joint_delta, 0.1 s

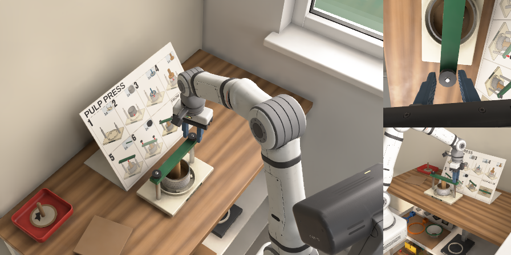R joints 22 16 105 0 60 57, 506 -180 949, -1 0 -100, 98 20 -1, 35. Torso joints 382. Base. Camera -70 598 2061, 40 -54 -74, -80 -60 1

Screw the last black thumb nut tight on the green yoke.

R499502497500504206500 B500500500
